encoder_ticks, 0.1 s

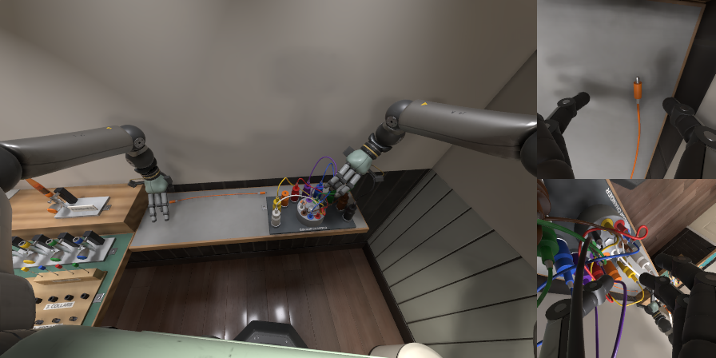R joints 104 34 -123 68 -60 61 -27, 582 -183 1031, -30 60 -74, -84 19 50, 30, tips 0 -25 145, 23 41 147, 0 23 147, -23 41 147. L joints 97 53 -122 73 -65 11 -57, 570 466 894, 0 0 -100, 98 19 0, 88, tips 0 54 145, 23 -102 129, 0 -52 146, -23 -102 129. Torso joints 785. Base. Camera 136 8 1512, 69 6 -72, 8 -100 0
3230,2435,648,2826,1369,2743,1744,30,0,-25,145,23,41,147,0,23,147,-23,41,147,3154,2651,660,2883,1305,2179,1397,88,0,54,145,23,-102,129,0,-52,146,-23,-102,129,785,0,0,2048

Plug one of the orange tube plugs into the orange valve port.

3230,2435,648,2826,1370,2742,1744,30,0,-25,144,23,41,147,0,23,146,-23,42,147,3154,2650,660,2883,1305,2179,1397,71,0,48,145,23,-102,129,0,-40,142,-23,-102,130,785,0,0,2048
